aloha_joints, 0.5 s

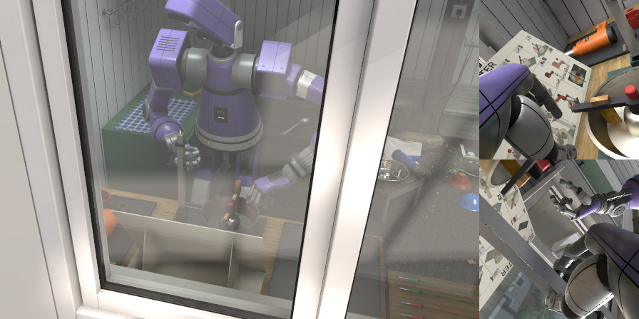R joints -11 25 -27 133 18 6 -112, 358 -50 237, 96 -5 28, 6 100 -2, 14, tips 15 33 123, 23 62 125, 6 62 125, -10 43 56. L joints 72 78 -74 111 116 -33 -51, 428 221 174, 13 -22 -97, -49 84 -26, 23, tips 15 -20 124, 15 -73 125, 7 -44 74, -10 -40 66. Torso joints 492. Base. Camera 1659 399 1087, -84 -17 -51, -22 97 5
[1.260, 1.357, -1.294, 1.941, 2.019, -0.568, -0.893, 0.24, 0.015, -0.020, 0.124, 0.015, -0.073, 0.125, 0.007, -0.044, 0.074, -0.010, -0.040, 0.066, -0.192, 0.431, -0.467, 2.320, 0.306, 0.104, -1.960, 0.15, 0.015, 0.033, 0.123, 0.023, 0.062, 0.125, 0.006, 0.062, 0.125, -0.010, 0.043, 0.056, 0.492, 0.000, 0.000, 0.000]

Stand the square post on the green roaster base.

[1.259, 1.358, -1.294, 1.941, 2.020, -0.568, -0.894, 0.25, 0.015, -0.020, 0.124, 0.015, -0.074, 0.125, 0.007, -0.044, 0.075, -0.010, -0.040, 0.066, -0.181, 0.458, -0.490, 2.258, 0.296, 0.188, -1.951, 0.00, 0.018, 0.063, 0.110, 0.021, 0.047, 0.119, 0.005, 0.046, 0.117, -0.010, 0.043, 0.056, 0.492, 0.000, 0.000, 0.000]
